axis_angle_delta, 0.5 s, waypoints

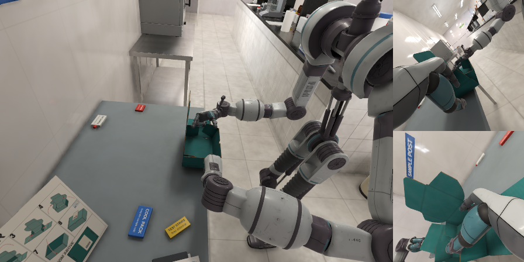R 517 -118 870, 4 100 5, 99 -3 -12, 70, tips 22 -4 154, 23 119 156, 9 54 93. L 508 224 888, 13 -44 -89, 3 90 -44, 23, tips 21 -28 154, 22 -88 155, 9 -54 93. Base. Camera 605 800 1575, -4 -78 -63, -100 -1 8

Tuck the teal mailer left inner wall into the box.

right position: 0.5 -0.1 -1.0; rotation: 0.01 -1.00 0.01 2.9; gripper: 5.1; thumb: 0.0 1.3 0.0; index: -0.2 -1.3 -0.1; middle: 0.0 0.0 0.0
left position: 0.1 0.0 0.0; gripper: 2.3; thumb: 0.0 0.0 0.0; index: 0.0 0.0 0.0; middle: 0.0 0.0 0.0
base: 0.0 0.0 0.0
